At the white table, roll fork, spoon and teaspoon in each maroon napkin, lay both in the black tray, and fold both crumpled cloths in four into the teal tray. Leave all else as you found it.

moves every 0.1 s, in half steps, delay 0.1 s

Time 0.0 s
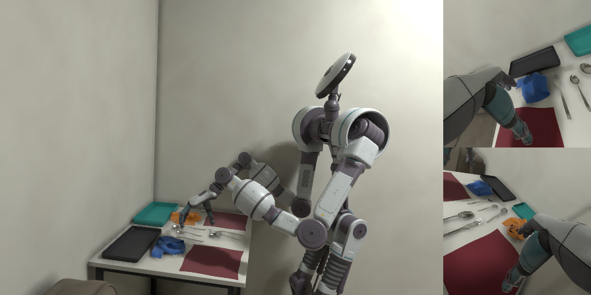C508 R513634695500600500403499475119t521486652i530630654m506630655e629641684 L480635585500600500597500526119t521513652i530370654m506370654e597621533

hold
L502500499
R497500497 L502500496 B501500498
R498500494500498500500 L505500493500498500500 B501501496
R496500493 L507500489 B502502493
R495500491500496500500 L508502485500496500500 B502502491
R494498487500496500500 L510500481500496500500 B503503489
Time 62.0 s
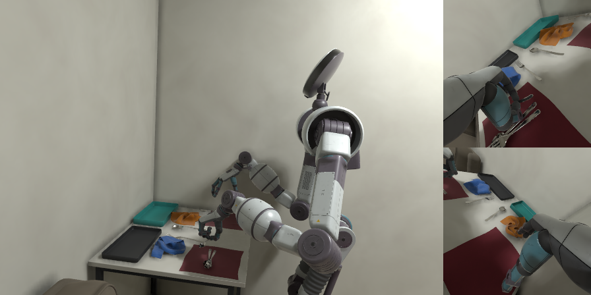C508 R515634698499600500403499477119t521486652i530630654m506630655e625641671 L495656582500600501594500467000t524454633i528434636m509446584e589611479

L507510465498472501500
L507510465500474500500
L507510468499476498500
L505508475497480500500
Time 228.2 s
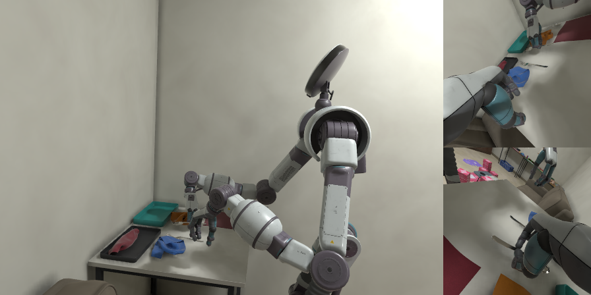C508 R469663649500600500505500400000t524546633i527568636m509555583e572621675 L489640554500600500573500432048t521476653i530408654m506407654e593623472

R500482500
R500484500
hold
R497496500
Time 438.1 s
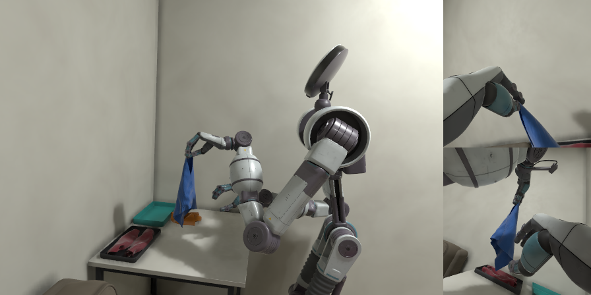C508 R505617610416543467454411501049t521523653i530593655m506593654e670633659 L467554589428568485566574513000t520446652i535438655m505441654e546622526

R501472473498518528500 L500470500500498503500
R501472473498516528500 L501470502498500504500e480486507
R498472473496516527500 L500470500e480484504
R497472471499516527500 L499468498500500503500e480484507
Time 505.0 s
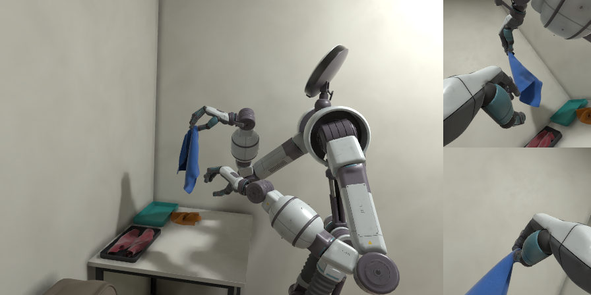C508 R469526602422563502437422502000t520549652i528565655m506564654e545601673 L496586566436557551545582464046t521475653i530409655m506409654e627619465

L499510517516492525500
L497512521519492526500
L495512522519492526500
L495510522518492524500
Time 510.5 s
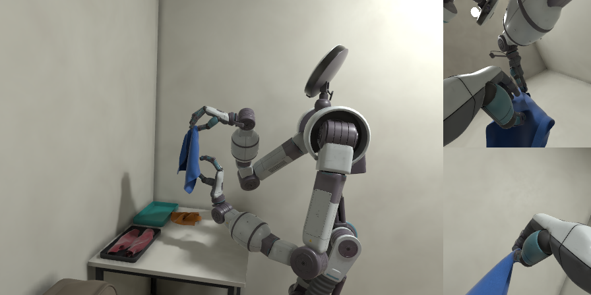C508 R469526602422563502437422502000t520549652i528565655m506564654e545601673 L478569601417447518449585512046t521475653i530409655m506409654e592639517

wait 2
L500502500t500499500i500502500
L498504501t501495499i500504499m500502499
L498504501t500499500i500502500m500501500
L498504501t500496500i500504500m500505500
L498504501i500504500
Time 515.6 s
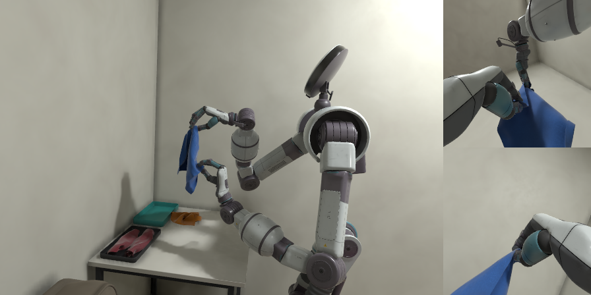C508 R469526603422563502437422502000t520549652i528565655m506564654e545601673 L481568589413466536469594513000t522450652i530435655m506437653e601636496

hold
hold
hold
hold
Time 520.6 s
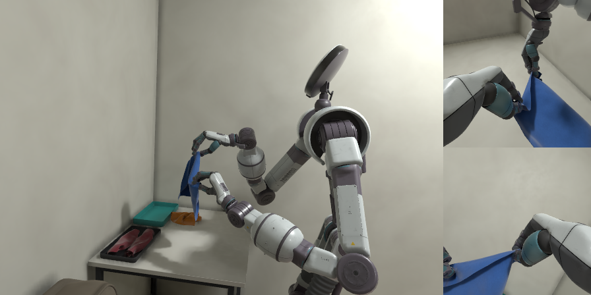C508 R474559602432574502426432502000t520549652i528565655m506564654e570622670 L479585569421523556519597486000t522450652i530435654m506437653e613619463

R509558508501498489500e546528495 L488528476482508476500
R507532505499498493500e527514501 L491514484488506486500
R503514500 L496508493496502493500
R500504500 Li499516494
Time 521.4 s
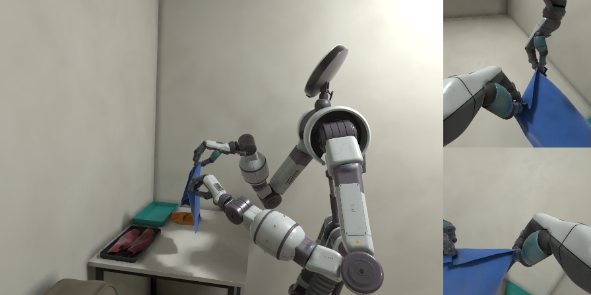C508 R476569603437578501422437501000t520549652i528565655m506564654e577625670 L477590564427540556531592475000t522451652i531436655m506438653e613618461

hold
Li498516493m501505498
hold
hold
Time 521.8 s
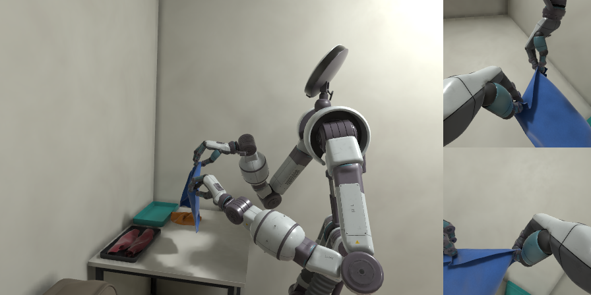C508 R476569603437578501422437501000t520549652i528565655m506564654e577625670 L477590564427540556531592476000t521451652i530435655m506438653e613618461

hold
hold
hold
hold
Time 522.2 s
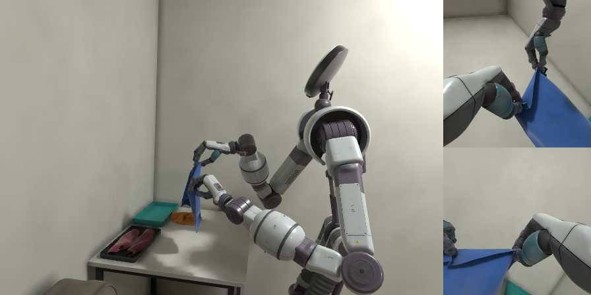C508 R476569603437578501422437501000t520549652i528565655m506564654e577625670 L477590564427540556531592476000t521451652i529435655m506439653e613618461

hold
hold
hold
hold
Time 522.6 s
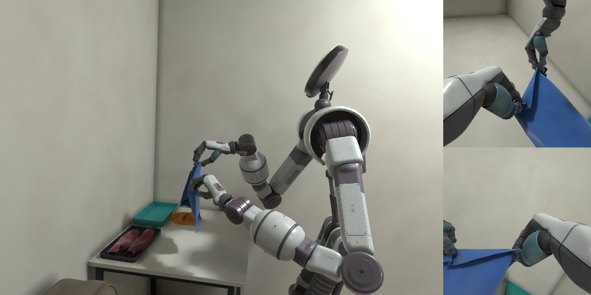C508 R476569603437578501422437501000t520549652i528565655m506564654e577625670 L477590564427540556531592476000t521451652i529435655m506439653e613618461

hold
R500510500500500497500 L499504498495502494500
R501522502500500494500 L496508495490502488500
R501534502501500489500 L494510492486504483500
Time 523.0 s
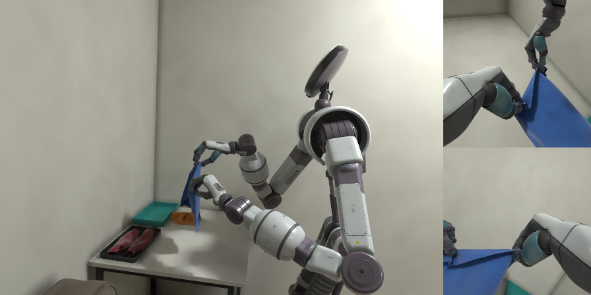C508 R476570603438579501421438501000t520549652i528565655m506564654e577626670 L476591564429543556534590473000t521451652i529435655m506439653e613619463

R503538503501498486500 L492512491483504480500
R503540503500498484500 L491512489482504476500
R503542503500498484500 L492514491482504476500
R504542502500498484500e510502505 L492514491481504477500
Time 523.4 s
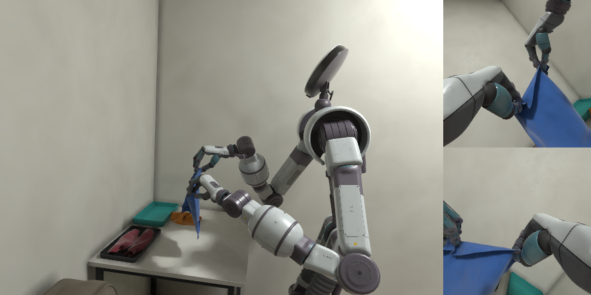C508 R477579603446584501416446500000t520549652i528565655m506564654e580627670 L475594562438559552545581462000t521451652i529435655m506438653e610621466

R503540500500498487500e508502506 L494514492482504479500
R501526502501500492500 L495508494487502485500
hold
hold
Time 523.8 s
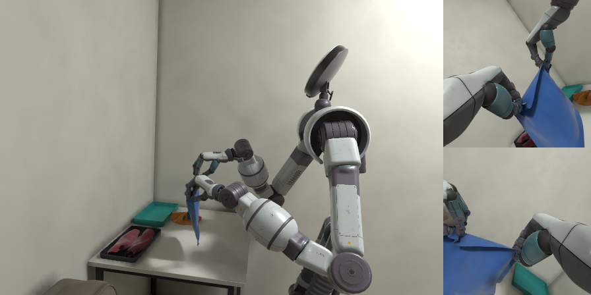C508 R478586604453588501412453499000t520549652i528565655m506564654e581627671 L474597560447572546554570453000t521450652i529435655m506438653e604621465

hold
hold
hold
hold
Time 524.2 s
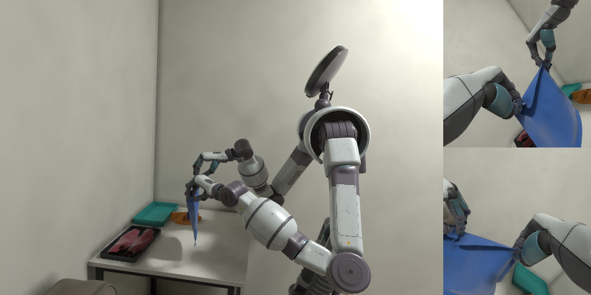C508 R478585604453588501412453499000t520549652i528565655m506564654e581627671 L475597560447572546554570453000t521450652i529435655m506438653e604621465

hold
R500516500499500493500 L499506498492502491500
R501534502500498487500 L496512495484504482500
R501544502498498486500 L492516494481504477500t503479492
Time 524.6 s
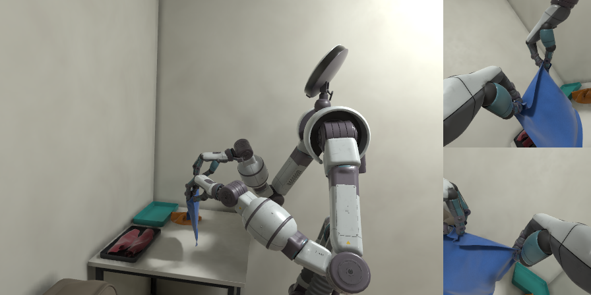C508 R478589604457590500410457499000t520549652i528565655m506564654e581627670 L475598560452577543557564449000t521450652i529435655m506438653e600619463

R501544502500498487500 L490518495481502477500
R503544503501498486500 L492516497481502477500
R503542503500498484500 L493514495479502478500
R503540503500498484500 L495514497480502480500
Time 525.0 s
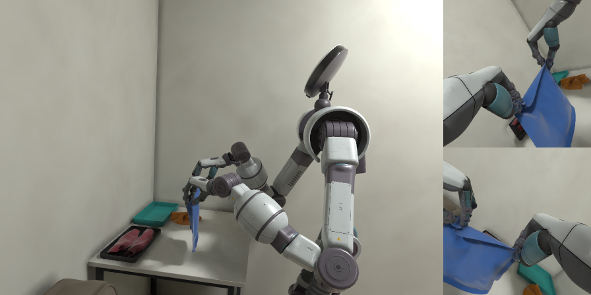C508 R479597604465594500407465497000t520549652i528565655m506564654e584628671 L474602559465587533565549441000t521450652i529435655m506438653e589615460

R503538503500500487500e505500506 L495512497482502481500
R503530503499500490500 L496510498486502483500
R501520502499500493500 L496506498490502488500
R500510500 L499504498
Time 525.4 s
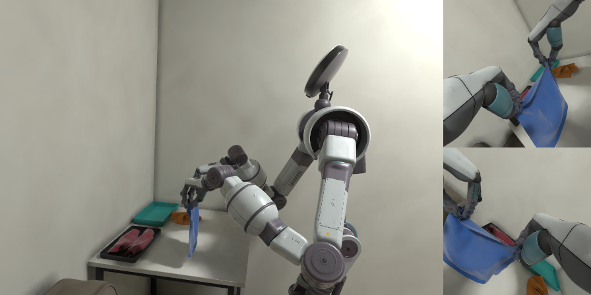C508 R480604605473596499404473497000t520549652i528565655m506564654e585629671 L473605558476594523569533435000t521450652i529435655m506438654e579611459

R500504500 L500502500497500497500
hold
L500498500
hold
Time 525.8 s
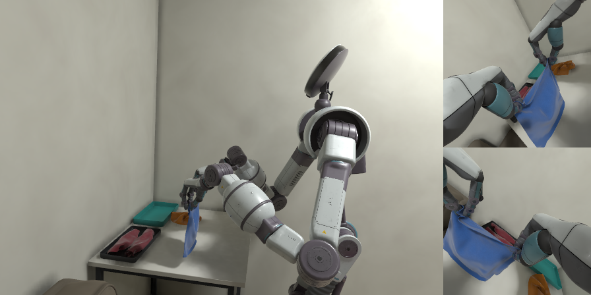C508 R480605605474596499404474497000t520549652i528565655m506564654e585629671 L473605557478595521569530435000t521450652i529435655m506438654e578610459

hold
hold
hold
R501500502
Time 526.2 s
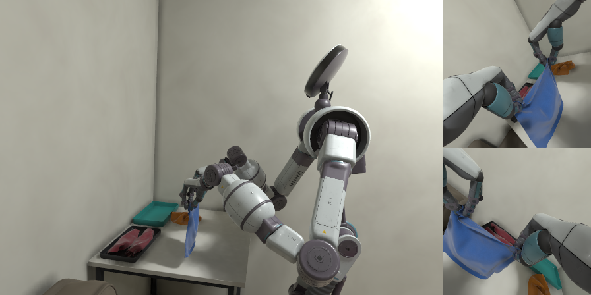C508 R480605605474596499404474497000t520549652i528565655m506564654e585629671 L473605557478595521569530435000t521450652i529435655m506438654e578610459

hold
hold
hold
hold
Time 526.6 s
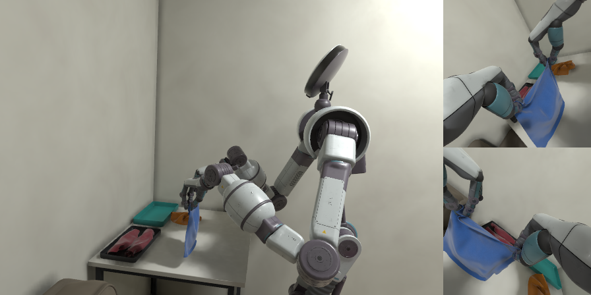C508 R480605605474596499404474497000t520549652i528565655m506564654e585629671 L473605557478595521569530435000t521450652i529435655m506438654e578610459

hold
hold
hold
R504510502502498499500 L506510500e511508504
R511522504 L512524498499498498500e520510504
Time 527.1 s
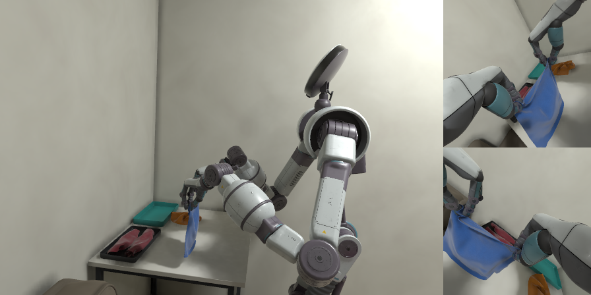C508 R480605605474596499404474497000t520549652i528565655m506564654e585629672 L473605557478595521569530435000t521450652i529435655m506438654e579611459

R512536505500500497500 L513536500497496497500e525512505
R512540505 L510540499496496498500e521512506
R505542506500500497500 L504542499496496498500
R499542508500500497500 L497542500496494495500
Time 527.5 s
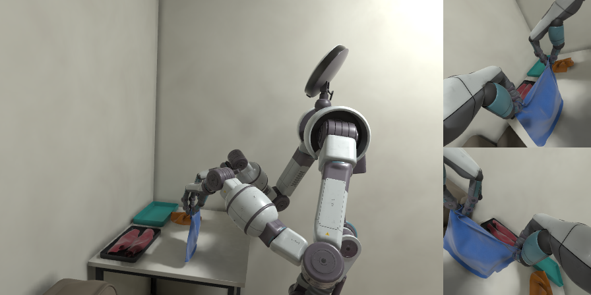C508 R482613606475597500403475497000t520549652i528565655m506564654e591631674 L475613557479596519571528436000t521450652i529435655m506437654e584614461

R487536509500500497500 L484536503497494497500
R475538511499500496500 L475538505497494497500
R468536512500500494500 L470538505496494495500
R466534513 L465534506496494495500
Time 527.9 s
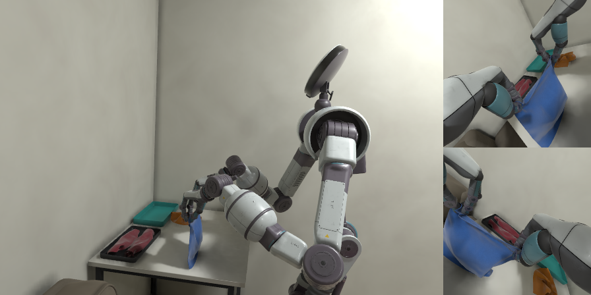C508 R479621607478598499403478497000t520549652i528565655m506564654e592631674 L472621558481597517575525438000t521450652i529435655m506437654e583616464

R467532510500500497500 L465534506496494498500
R467532510500500497500 L468534506496494498500
R467528510500500497500 L468532506495496497500
R465530511500500497500 L465530506496496495500
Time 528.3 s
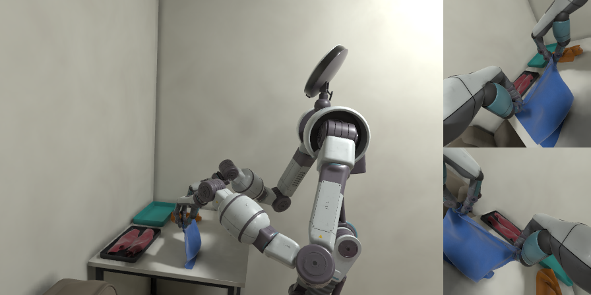C508 R472628609480598500402480497000t520549652i528565655m506564654e590630674 L466628560483598514578522441000t521450652i529435655m506437654e578618470

R464530510500500497500 L463530506496496495500
R462530508502500496500 L463530506497496497500
R462526508500500497500 L464530504496496498500
R464528507500500497500 L464530504496496498500
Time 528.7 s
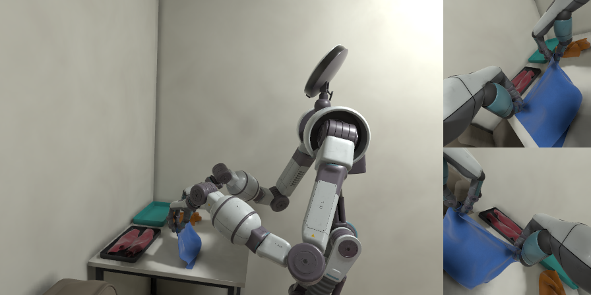C508 R465634611483599500401483497000t520549652i528565655m506564654e587629673 L458634561486598512580518442000t521450652i529435655m506437654e573620474

R465528509500500497500e482490500 L464528504496496498500
R464528507500500497500e479490500 L463528503
R462526508 L463528503499498498500
R464528507500500497500 L464532504497498497500
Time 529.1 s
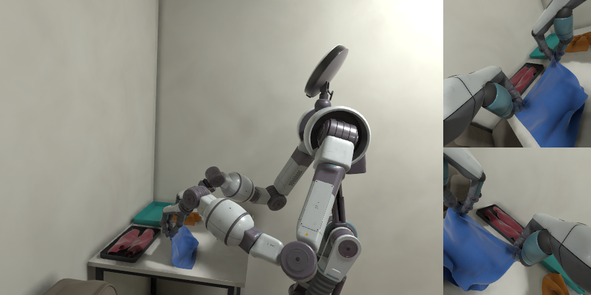C508 R458640612485599500401485497000t520549652i528565655m506564654e583628672 L451640562487599510581516444000t521450652i529435655m506437654e569620479

R464524507 L464526504499496498500
R467520507 L466520503497496500500
R474518506499500498500 L474520501
R480512504 L480512501
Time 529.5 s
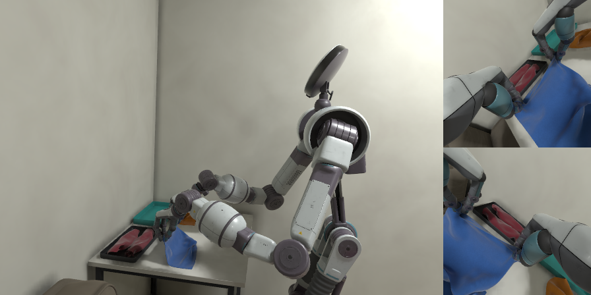C508 R451645613487599500401487497000t520549652i528565655m506564654e579627670 L444645563489599508582514445000t521450652i529435655m506437654e564621483

R487504503500500500500 L489506499
hold
hold
R501498502
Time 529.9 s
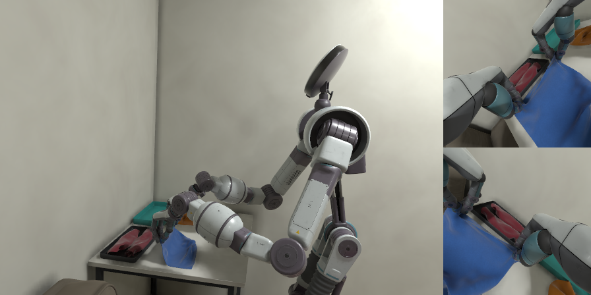C508 R449646613487599499401487497000t520549652i528565655m506564654e578626670 L442647564489599508582514445000t521450652i529435655m506437654e564621484

hold
R500500503 L497500497
R493502504 L493504498
R484506506 L484506500499498498500
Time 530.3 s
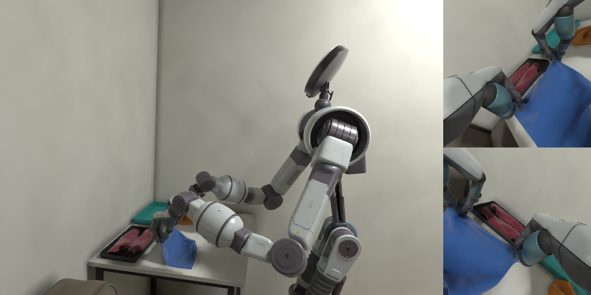C508 R449647613487599499401487497000t520549652i528565655m506564654e578626670 L442647564488599508582514445000t521450652i529435655m506437654e563621484

R475508508 L474510501
R469508510 L469510503500498500500
R467508510 L467510504
R467506510 L467510502500498500500
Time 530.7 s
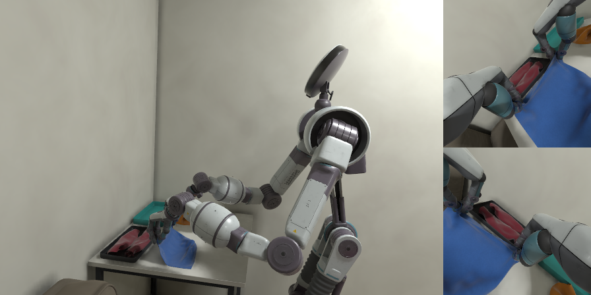C508 R444648614487599499401487497000t520549652i528565655m506564654e575625669 L437649565489599508583514446000t521450652i529435655m506437654e560620488

R468504509 L467506502
R468502509 L467504502498496501500
R467502510 L466504503
R467502510e473484502 L467502504498496501500
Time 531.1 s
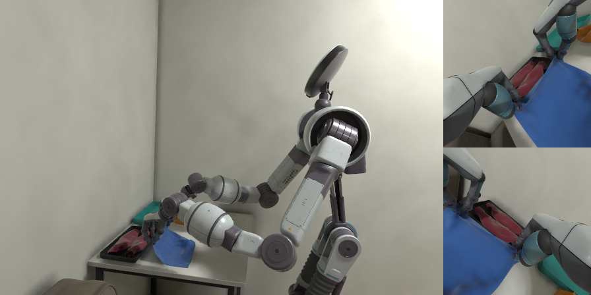C508 R437650616488599499401488497000t520549652i528565655m506564654e571623667 L430650566489599508584514448000t521450652i529435655m506437654e555620492

R467500510e472480511 L467502504
R471500512e473478515 L471502503500496500500
R477500509e477480517 L476500502
R482498507e480480517 L482500500
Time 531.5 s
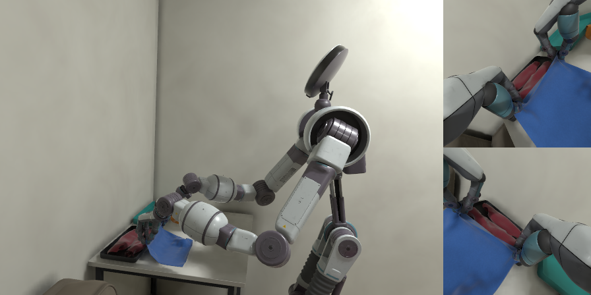C508 R431650617488599500401488497000t520549652i528565655m506564654e565619670 L425650567489599508585513449000t521450652i529435655m506437654e551619495

R491498505e488488513 L489500499
hold
hold
hold
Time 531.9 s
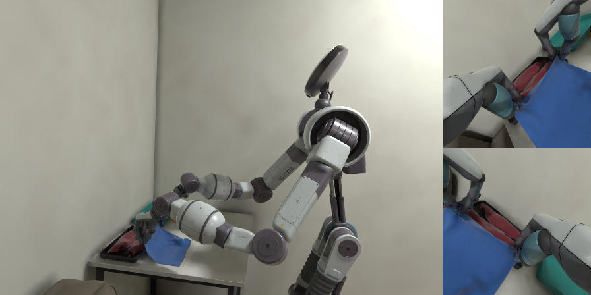C508 R430650617487599499401487497000t520549652i528565655m506564654e564617671 L423651568489599508585514449000t521450652i529435655m506437654e550618496

R500498503
R500500503502500499500 L499500496
R501498502 L500500494
R506490500501500502500 L508490494500498503500
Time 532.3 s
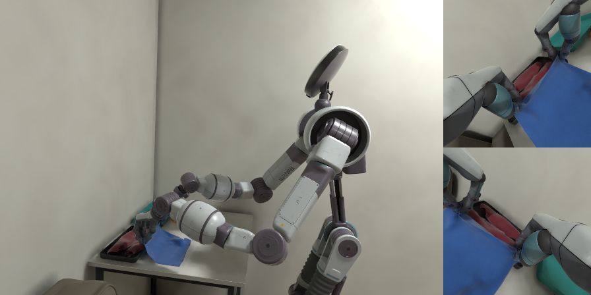C508 R430650617488599500401488497000t520549652i528565655m506564654e564617671 L423651568489599508585514449000t521450652i529435655m506437654e550618496

R514480498501500504500 L513480491501498504500
R526472496501500507500 L522472489502500506500
R533468496499500508500 L531470487504500507500
R536476493499500508500 L535478486504500507500
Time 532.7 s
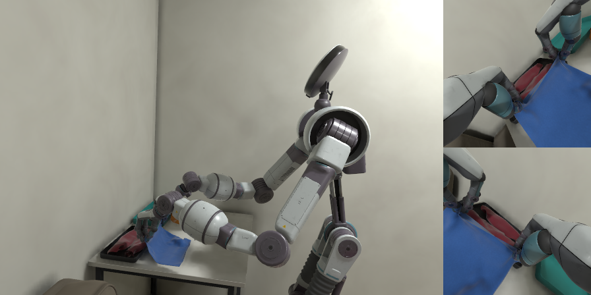C508 R433646616484599500401484497000t520549652i528565655m506564654e568619673 L426646567485599509585517450000t521450652i529435655m506437654e555620492

R537484494501500510500 L538484486504500507500
R539490493501500510500 L539490488505500509500e547516478
R543494495501500510500 L542494488505500509500e553516479
R547494494501500510500 L545496485505500509500e554514477
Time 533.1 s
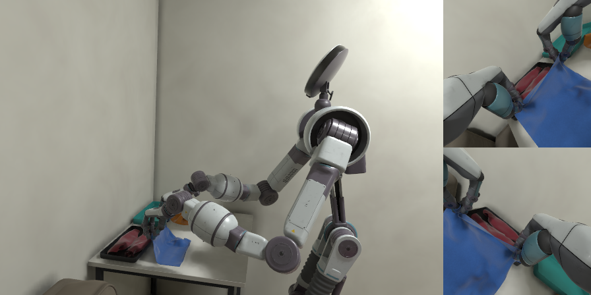C508 R441643614477597499403477497000t520549652i528565655m506564654e576623675 L434643565479597512584524451000t521450652i529435655m506437654e564623488

R547496494501500510500 L545496485505500509500
R546500492501500510500 L544500486505500509500
R542504493499500511500 L542504488505500509500
R540508495499500511500 L539510488505500509500
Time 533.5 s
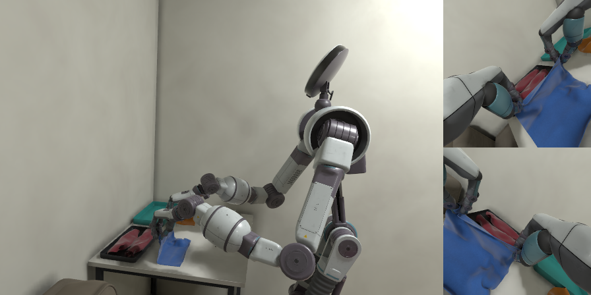C508 R450643613470595499405470497000t520549652i528565655m506564654e586628676 L443643563473595516582531452000t521450652i529435655m506437654e576625483

R540518495499500511500 L541518489506500510500
R537522494501500510500e551516507 L538522489506500510500
R533524496501500510500 L533524490505500509500
R524520498501500510500 L525520492504500507500
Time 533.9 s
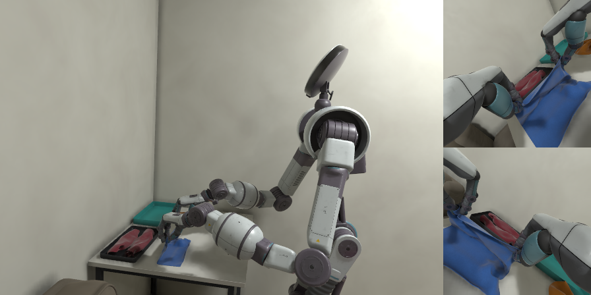C508 R457646611463593499407463497000t520549652i528565655m506564654e596631677 L451647561467592520579539453000t521450652i529435655m506437654e587627480

R520518499 L519518494
R510510499 L509512495501500502500
hold
R500500503
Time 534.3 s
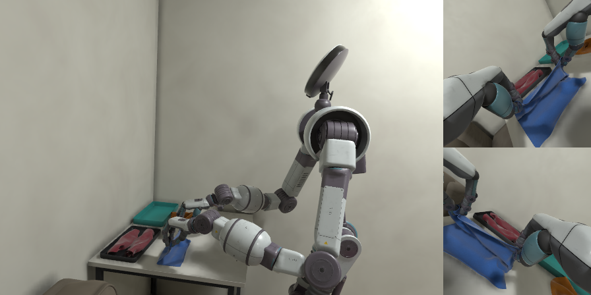C508 R461650610459591499409459497000t520549652i528565655m506564654e601632676 L454650560464591522578542454000t521450652i529435655m506437654e591627479

hold
R500498503
hold
hold
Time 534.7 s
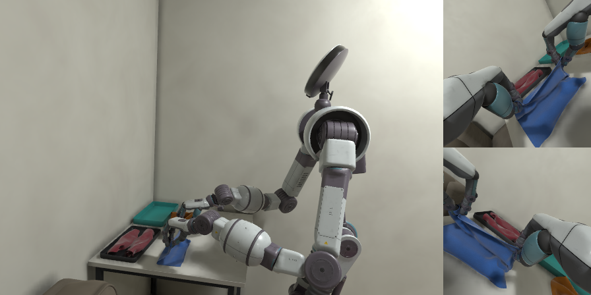C508 R461650611460591499409460497000t520549652i528565655m506564654e601632676 L454650560464591522578542454000t521450652i529435655m506437654e591627479

hold
R504504502500500503500 L506504498501500502500
R511508501500500506500 L512508495501500504500
R518514500501500507500 L519514494504500507500
R523516499501500510500 L523516493504498507500
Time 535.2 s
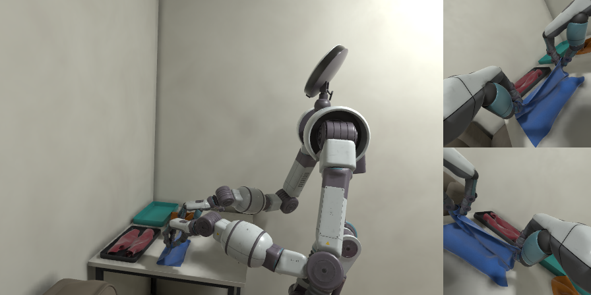C508 R462651610457590499410457497000t520549652i528565655m506564654e604633676 L456651560462590523577544454000t521450652i529435655m506437654e594627478

R523520499501500510500 L523520493504498507500
R523522499499500508500 L522522495504500507500
R520520499499500508500 L520522493505500509500
R520520499501500507500 L520524493504500507500
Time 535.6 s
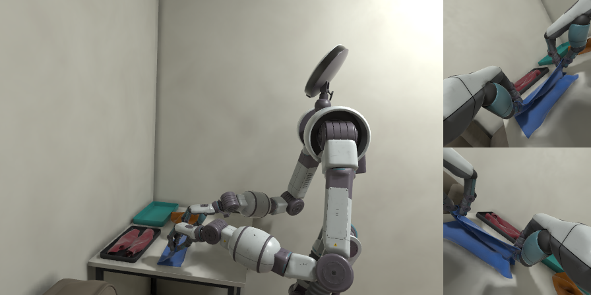C508 R467656610451587498413451497000t520549652i528565655m506564654e613635674 L460655559457587525575550456000t521450652i529435655m506437654e602628477

R520520499501500507500 L519522494502500506500
R518518500501500507500 L517518496502500506500
R514516501500500506500e525504495 L515516495
R508512501e516502497 L510514497503500503500
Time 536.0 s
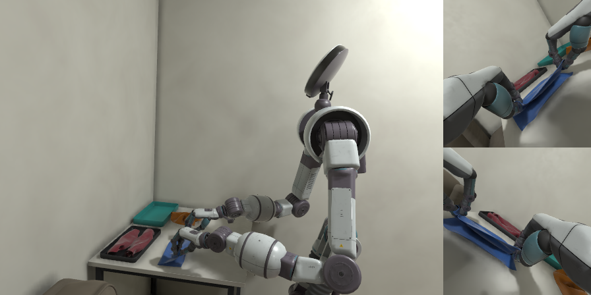C508 R470659609448585498415448497000t520549652i528565655m506564654e619637673 L464660559454585527573553457000t521450652i529435655m506437654e607628476

Re509500498 L503506497
L500504497
hold
hold
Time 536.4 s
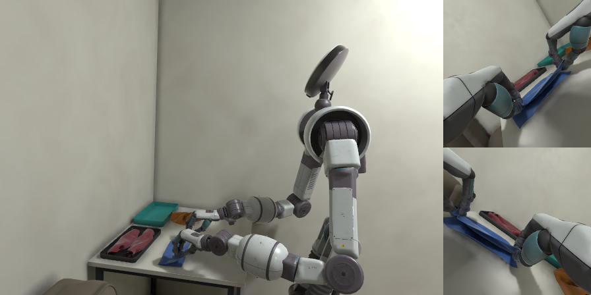C508 R471660609447585498415447497000t520549652i528565655m506564654e620637672 L464660559454584528572554457000t521450652i529435655m506437654e608627476

hold
hold
L502508496501500502500
L505516493502500506500
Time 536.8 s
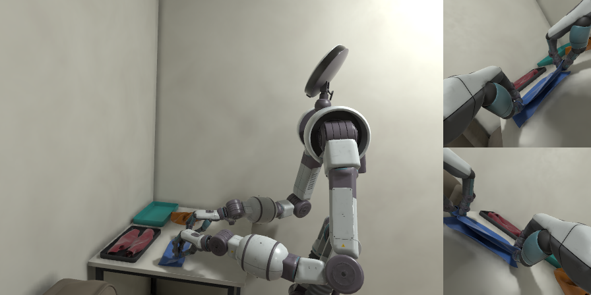C508 R471660609447585498415447497000t520549652i528565655m506564654e620637672 L464661559453584528572555458000t521450652i529435655m506437654e608627476

L508522494504500507500
L506520492
L502512493503498503500t502485494i500511495m500503498
L497502497t501494499i500503498m500498500
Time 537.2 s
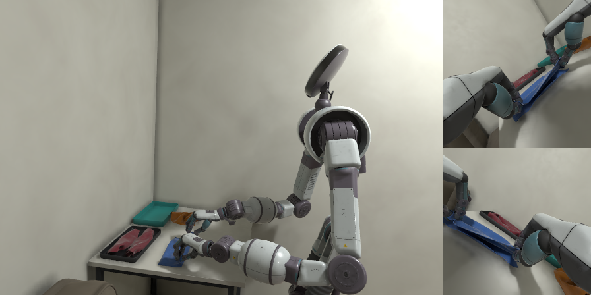C508 R471660609447585498415447497000t520549652i528565655m506564654e620637672 L465665558450581530570558459000t521450652i529435655m506437654e610627474

R500498503 L496498498t500504501i500494500m500492501
L494494500t500503501i500497500m500495501
Lt501507501i500494500m500493500
L496496501t501503500i500498500m500498500
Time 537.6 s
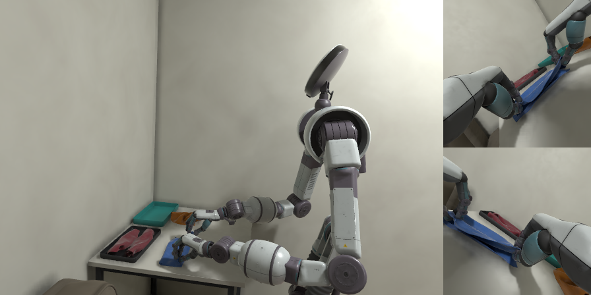C508 R471660610447585498415447497000t520549652i528565655m506564654e620637672 L465664558450581530570558459003t521453653i530431655m506430655e609627475

L496496501t500505500i500495500m500496500
L495496504t500501500i500499500m500499500
L497496503t500504500i500496500m500496500
L497496503t500501500i500499500m500499500
